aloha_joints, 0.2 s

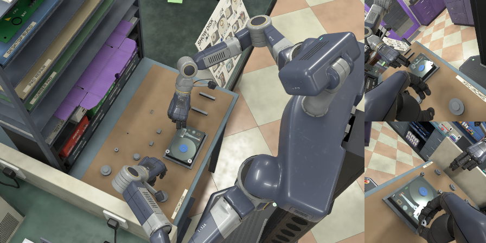R joints 41 66 -100 84 101 -60 -68, 426 -71 930, 0 0 -100, -21 98 0, 6, tips 15 36 124, 24 56 125, 6 56 125, -10 41 59, -21 41 53. L joints 63 78 -103 92 114 -67 -80, 403 202 984, 0 0 -100, 18 98 0, 24, tips 15 -27 124, 24 -66 125, 7 -66 125, -10 -40 66, -21 -39 60. Torso joints 692. Base. Camera 129 654 2359, 18 -45 -88, -91 -42 3
[1.102, 1.354, -1.800, 1.603, 1.993, -1.177, -1.403, 0.25, 0.015, -0.027, 0.124, 0.024, -0.066, 0.125, 0.007, -0.066, 0.125, -0.010, -0.040, 0.066, -0.021, -0.039, 0.060, 0.724, 1.151, -1.752, 1.461, 1.765, -1.042, -1.188, 0.06, 0.015, 0.036, 0.124, 0.024, 0.056, 0.125, 0.006, 0.056, 0.125, -0.010, 0.041, 0.059, -0.021, 0.041, 0.053, 0.692, 0.000, 0.000, 0.000]

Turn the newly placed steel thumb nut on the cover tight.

[1.100, 1.355, -1.800, 1.601, 1.993, -1.178, -1.403, 0.25, 0.016, -0.027, 0.124, 0.024, -0.066, 0.125, 0.006, -0.067, 0.125, -0.010, -0.040, 0.065, -0.021, -0.039, 0.060, 0.827, 1.165, -1.844, 1.626, 1.551, -0.808, -0.715, 0.00, 0.016, 0.047, 0.120, 0.022, 0.050, 0.123, 0.006, 0.051, 0.123, -0.010, 0.041, 0.057, -0.021, 0.041, 0.052, 0.692, 0.000, 0.000, 0.000]
